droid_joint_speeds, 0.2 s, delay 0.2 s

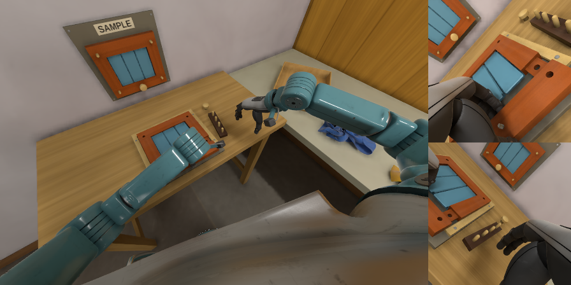R joints 32 63 -35 125 50 -66 29, 442 -267 973, 1 0 -100, 94 35 1, 75, tips 15 2 124, 21 91 126, 4 92 125. L joints 41 0 -65 97 0 -109 75, 415 -25 892, -10 2 -99, -96 -25 9, 37, tips 15 -19 124, 21 -71 125, 4 -72 125. Torso joints 358. Base. Camera 119 -23 1402, 54 -19 -82, -33 -94 0

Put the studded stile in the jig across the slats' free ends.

[0.00, 0.00, -0.01, 0.00, 0.03, 0.03, -0.07, 0.21, 0.000, 0.000, 0.000, 0.000, 0.000, 0.000, 0.000, 0.000, 0.000, 0.00, 0.00, 0.00, 0.00, 0.00, 0.00, 0.00, 0.77, -0.005, 0.040, 0.016, 0.001, -0.027, 0.010, -0.001, -0.015, 0.004, 0.000, 0.000, 0.000, 0.00]
